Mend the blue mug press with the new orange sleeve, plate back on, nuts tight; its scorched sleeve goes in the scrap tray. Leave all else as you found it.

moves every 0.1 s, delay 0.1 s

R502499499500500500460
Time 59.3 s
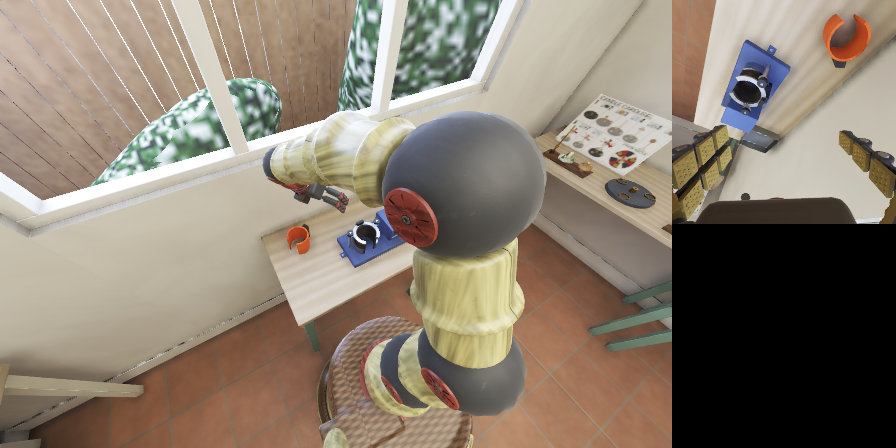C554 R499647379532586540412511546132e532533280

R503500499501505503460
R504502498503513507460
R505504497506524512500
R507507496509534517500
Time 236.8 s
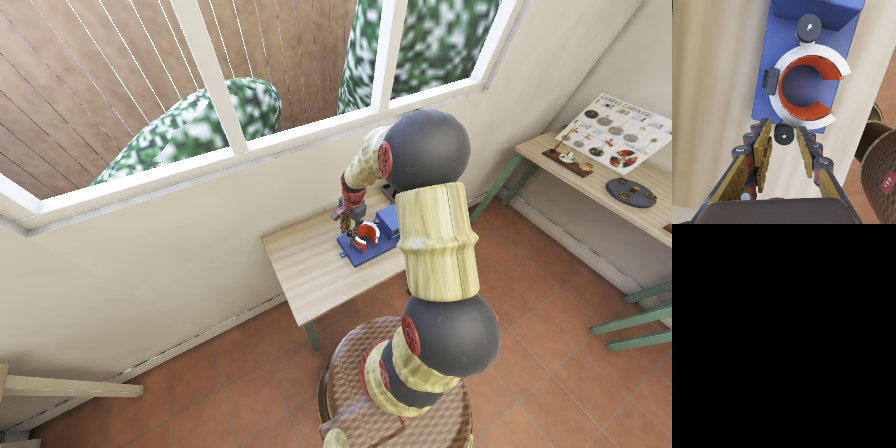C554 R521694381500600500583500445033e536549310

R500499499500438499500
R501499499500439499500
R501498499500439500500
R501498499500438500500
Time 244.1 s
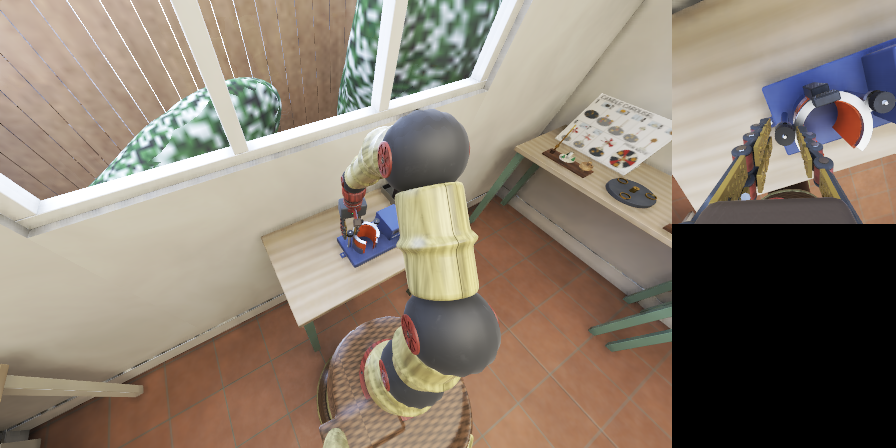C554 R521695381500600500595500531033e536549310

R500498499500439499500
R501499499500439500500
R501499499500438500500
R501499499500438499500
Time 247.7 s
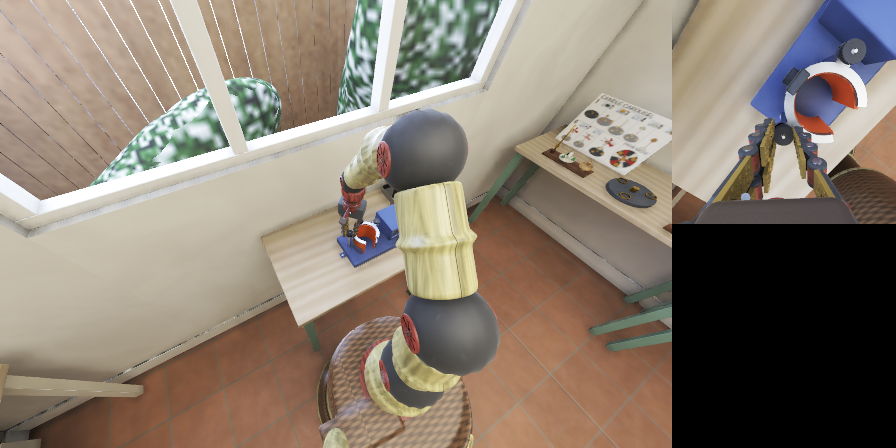C554 R522695381501600499589499454023e536549311

R500497500501561502500
R500497500501561502500
R500497500501562501500
R500497500501562500500
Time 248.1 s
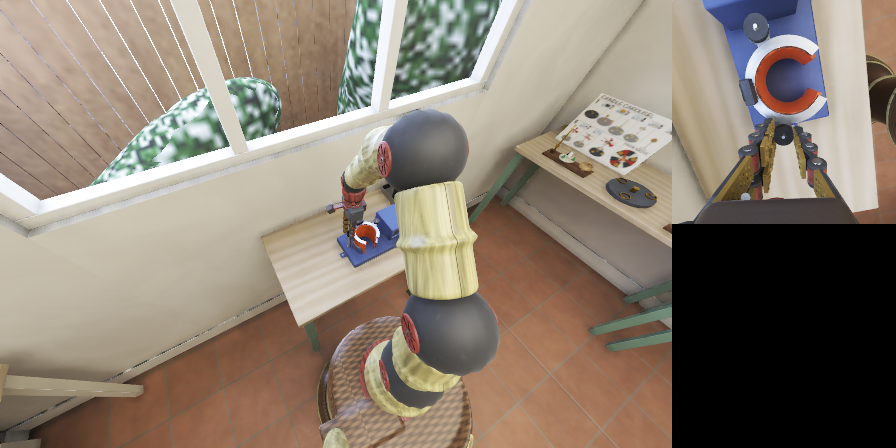C554 R522695381500600499520499402023e536549311

R500497500501562501500
R500497500501561501500
R500497499501556500500
R500497499501549500510
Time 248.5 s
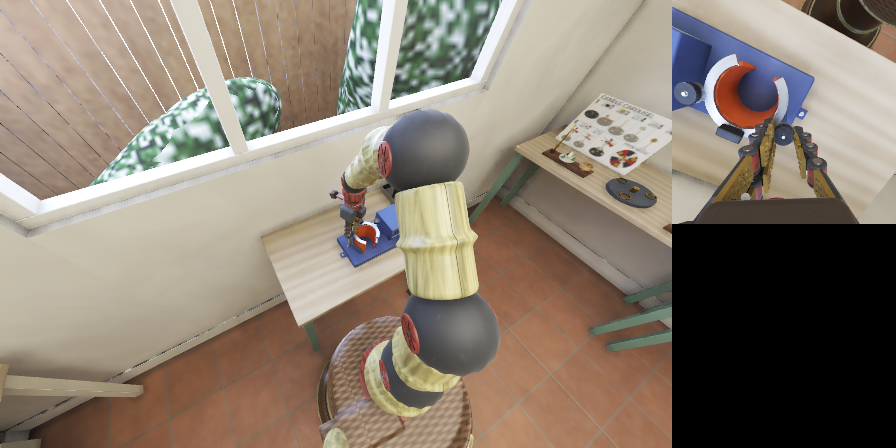C554 R521695381500600500436499423023e536549311

R500497499501536500500
R501497499501522500500
R501497499500510500500
hold
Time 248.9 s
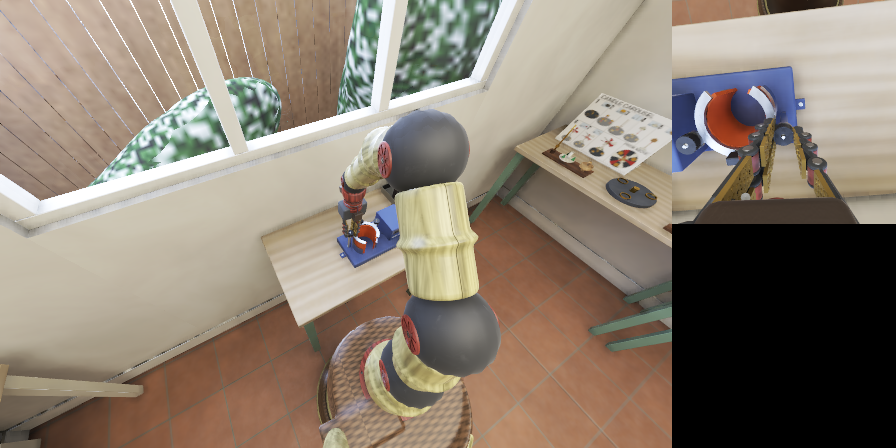C554 R522695381500600500409500460027e536549310

hold
hold
R500499499
hold
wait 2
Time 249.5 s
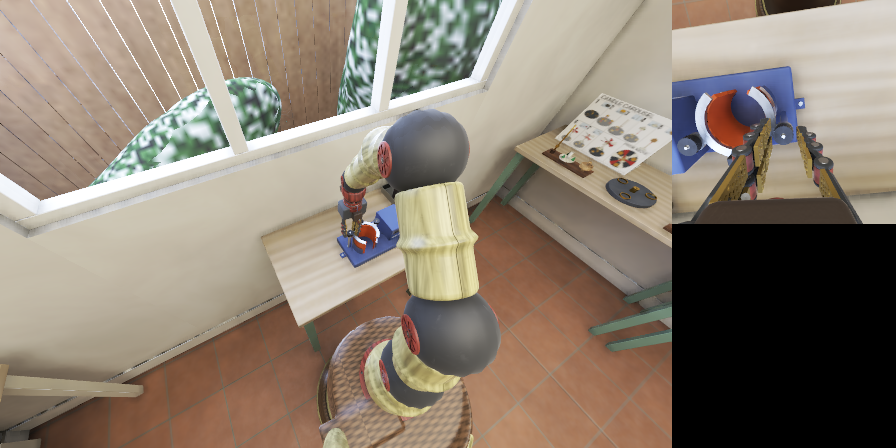C554 R521695381500600500409500460033e536549310

R501499499500475500500
R501499499500450500500
R501499499500439499500
R500498499500439499500
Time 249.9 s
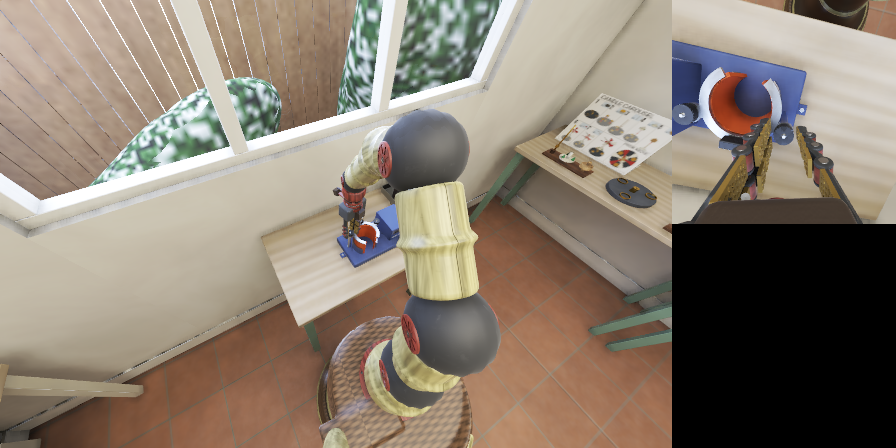C554 R522695381500600500436500423033e536549311

R500498499500439500500
R501498499500439500500
R501499499500438500500
R501499499500438500500
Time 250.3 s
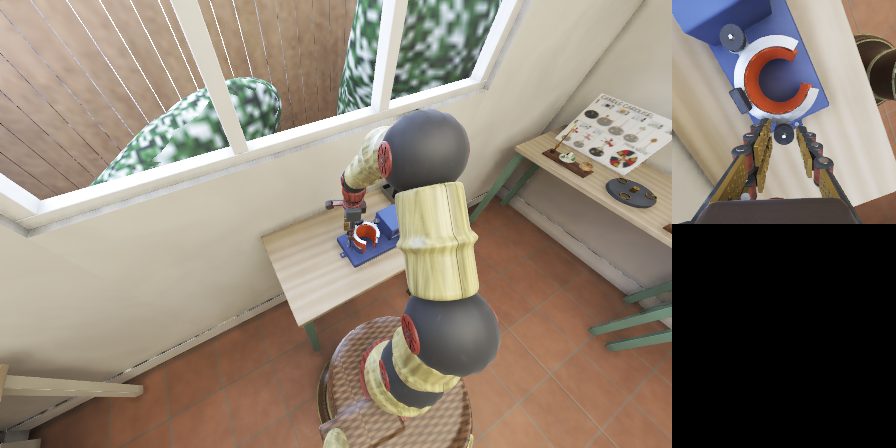C554 R522695381500600500520500402033e536549310

R501498499500438499500
R501498499501440499500
R500498499500447500500
R500499499500454500500
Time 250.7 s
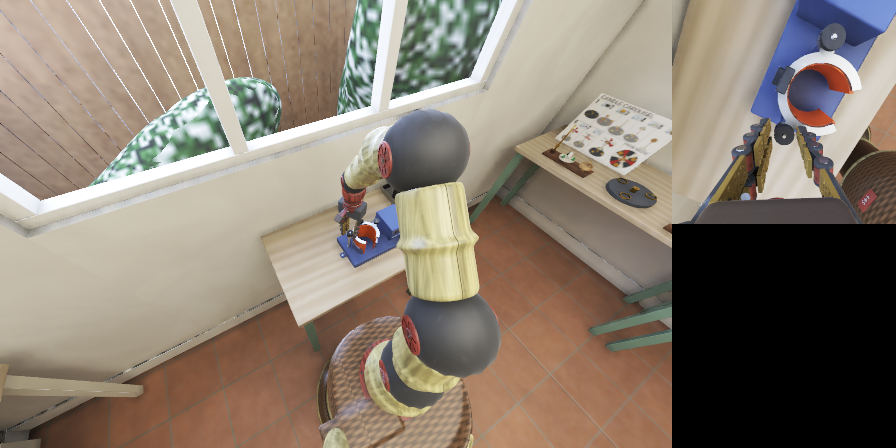C554 R522695381500600500588500453033e536549310

R500499500500461500500
R501499499500466499467
R501498499500474499500
R500498499500483500500
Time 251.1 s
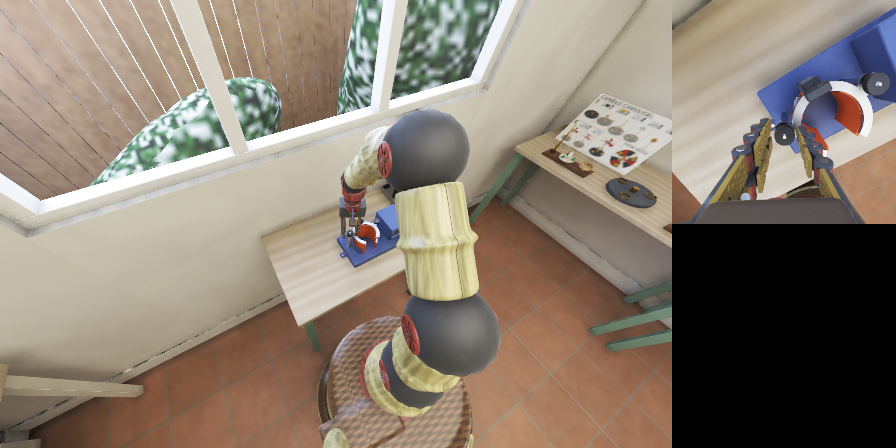C554 R522695381500600500600500509033e536549310

R500498499500491500500
hold
hold
hold
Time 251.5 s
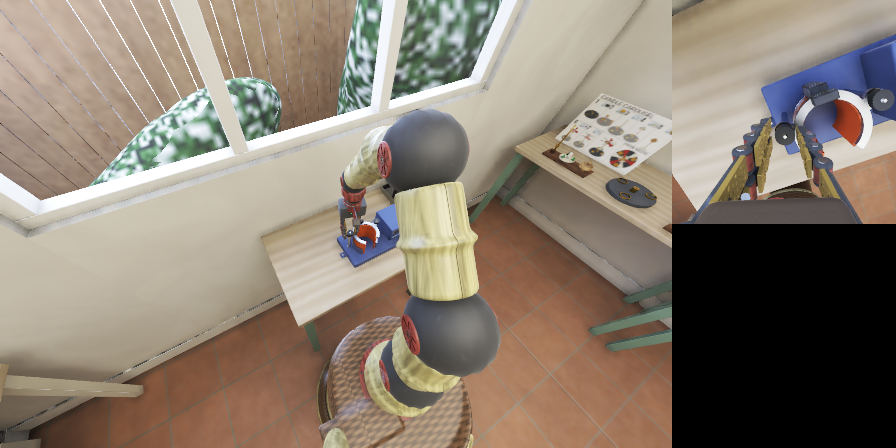C554 R521695381500600500598500517031e536549310

hold
hold
R500499499500525501500
R500499499500550501500
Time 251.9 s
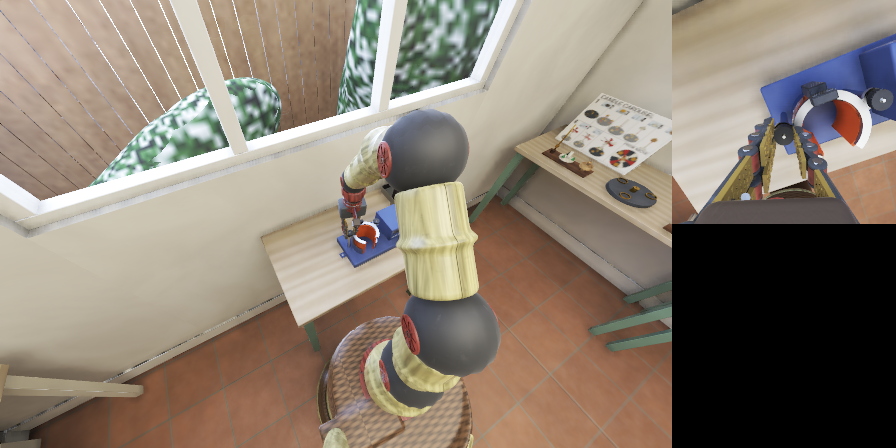C554 R521695381500600500599500514024e536549310

R500499499500561501500
R500499499501561501500
R500499499501562501500
R500499499501562501500
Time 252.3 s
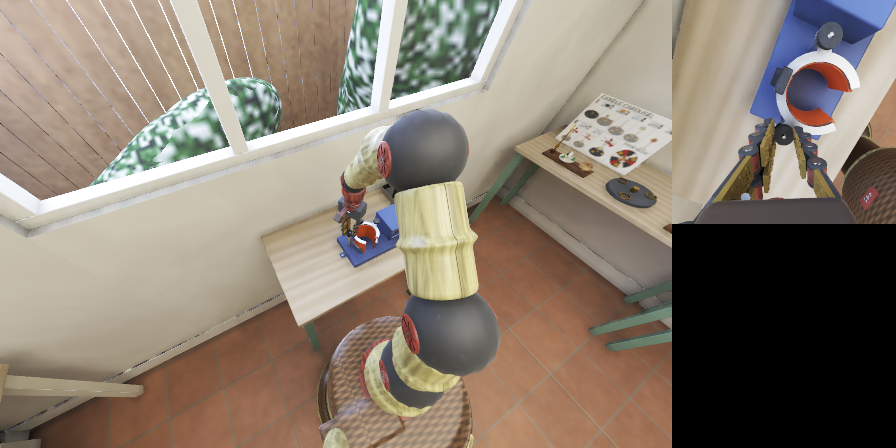C554 R522695381501600500575499433023e536549311

R500499499501562501500
R500499499501561501500
R500499499501560501500
R500499499501556501500
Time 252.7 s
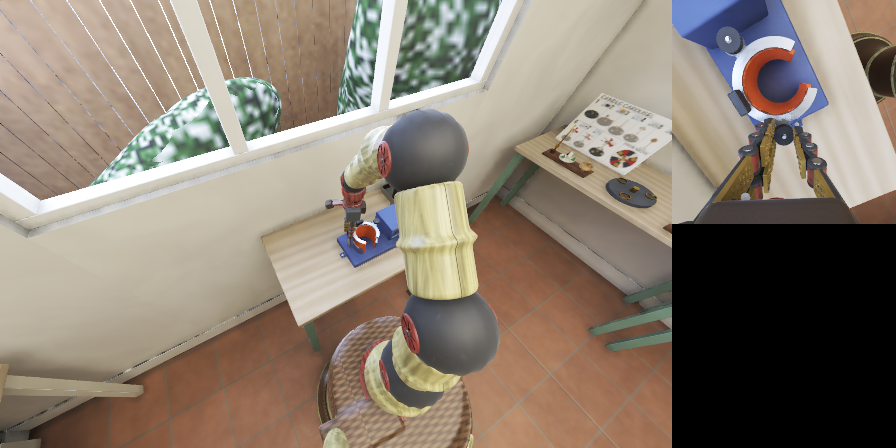C554 R522695381500600499484499401023e536549311

R500499499501541501500
R500499499501524500500
R500499499501511500500
hold
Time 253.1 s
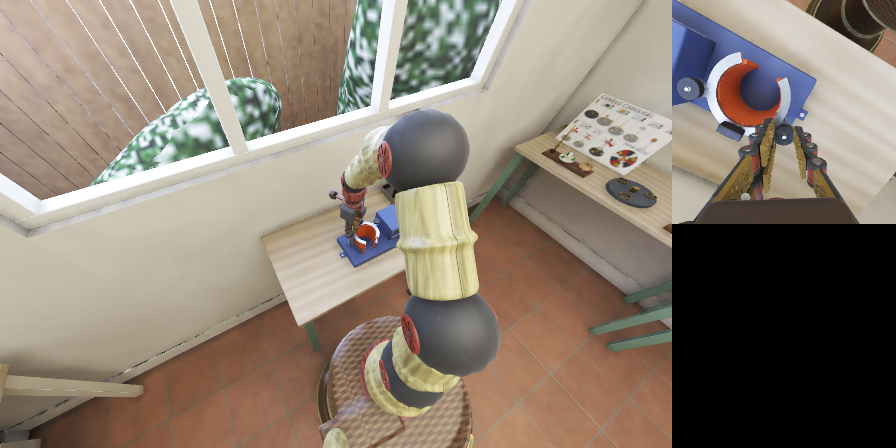C554 R521695381500600500447500415023e536549311

R500499499500502500500
hold
hold
R500499499500501500517
R500498499
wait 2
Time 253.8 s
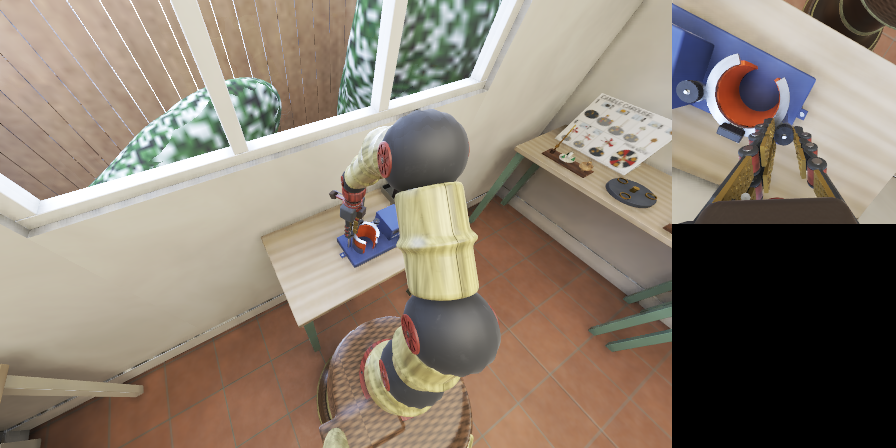C554 R522695381500600500446500416024e536549310

hold
hold
hold
hold
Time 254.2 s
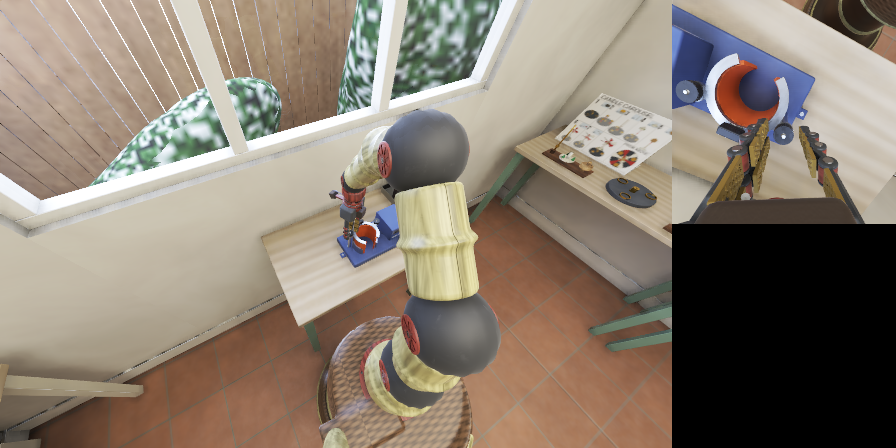C554 R522695381500600500446500416040e536549310

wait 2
R500490499
R501480498501500500540
R501470495502495500500
R502466490504489501500
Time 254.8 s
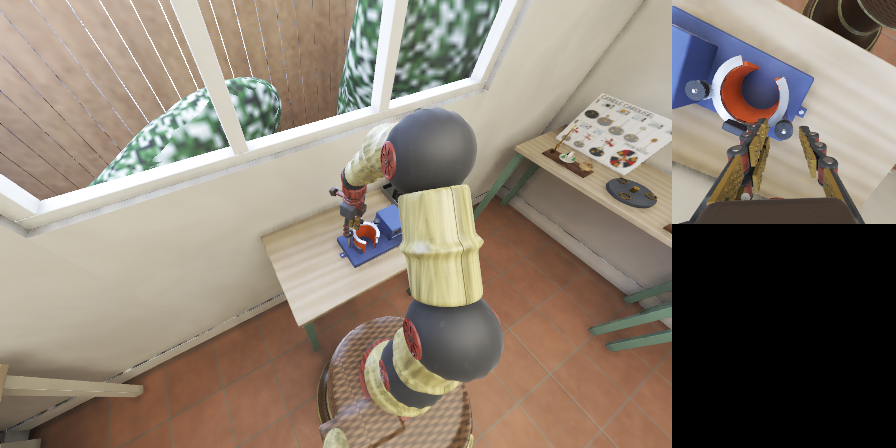C554 R522690380500600501446501416040e537547307

R503466485508480500500
R505469479511472499500
R505471477512468498500
R505471477512468497500
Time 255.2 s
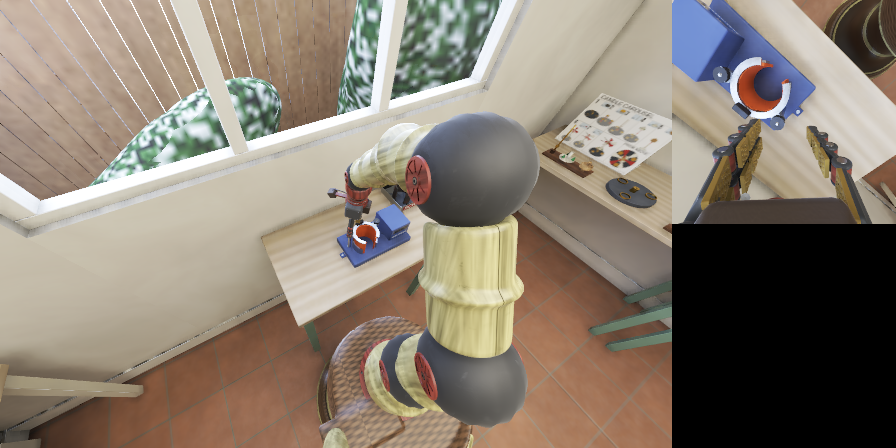C554 R523675373497599516482515403069e541537285

R505472477512468496500
R505473477512469494500
R505477481510475494500
R504482486507482495500
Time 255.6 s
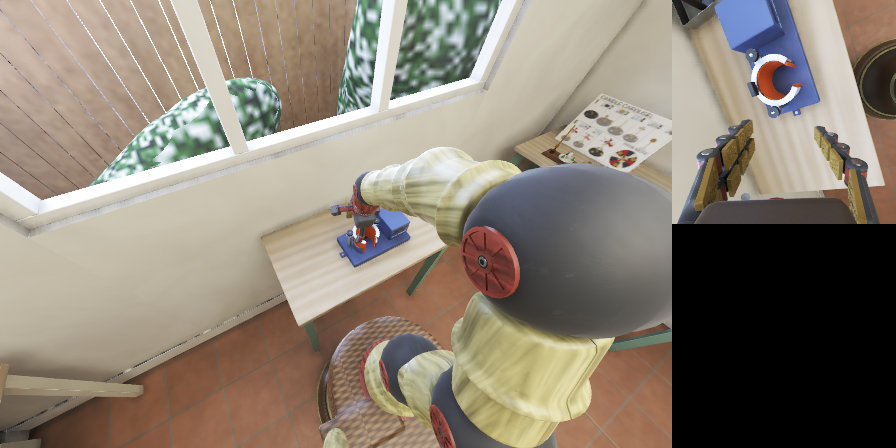C554 R524665365494595530522531407080e545534267

R502490493503490497500
R501497498
hold
hold
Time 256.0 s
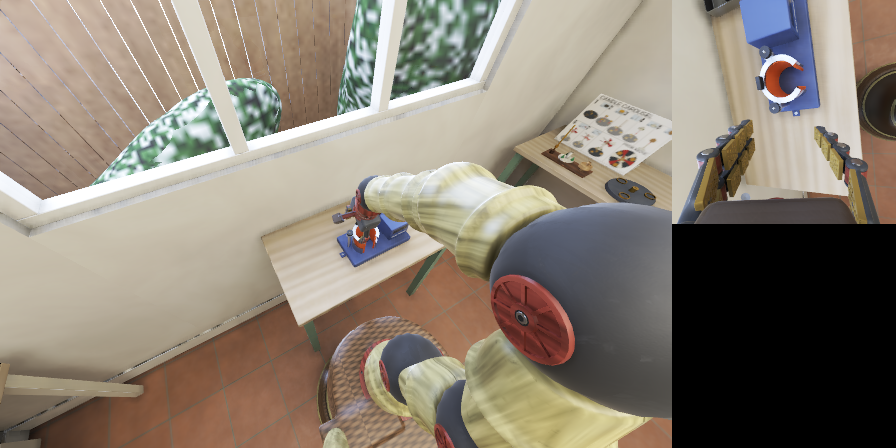C554 R525662363494594533535533412080e547534259

hold
hold
R502498498
R502498499
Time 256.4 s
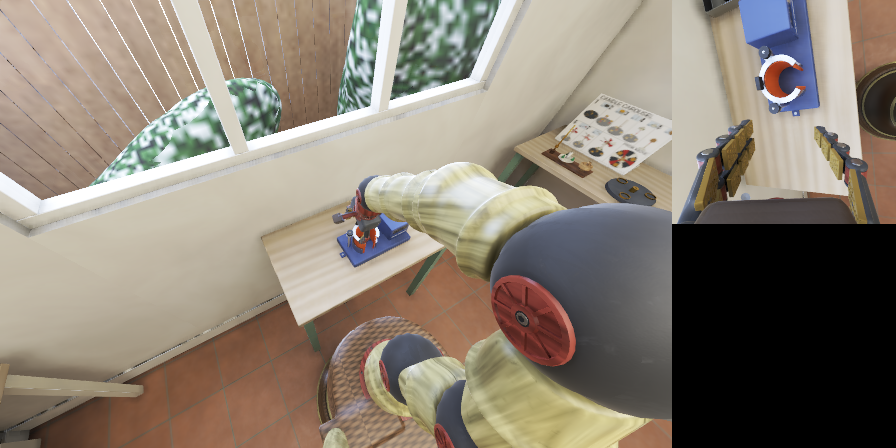C554 R525662363494594533534533412080e547534258

hold
hold
hold
hold
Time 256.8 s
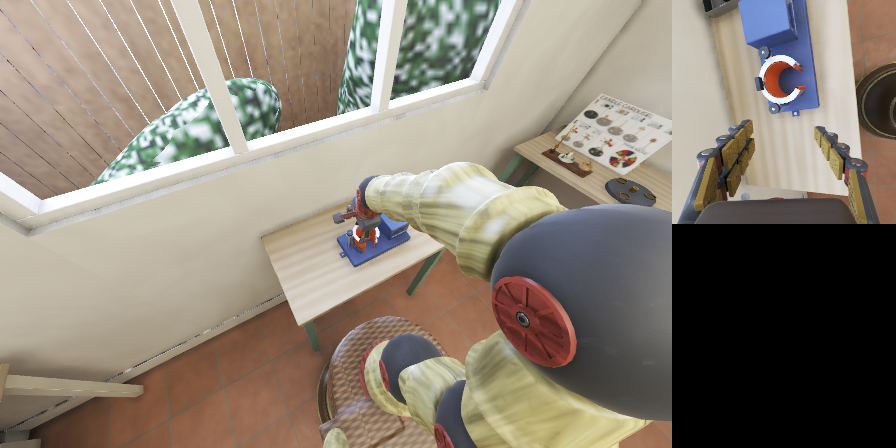C554 R525662363494594533534533412080e547534258

hold
hold
hold
hold
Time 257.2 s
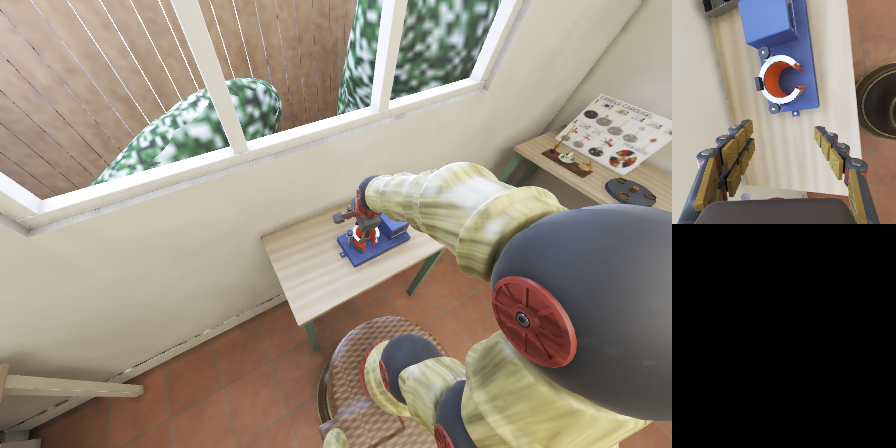C554 R525662363494594533534533412080e547534258

done
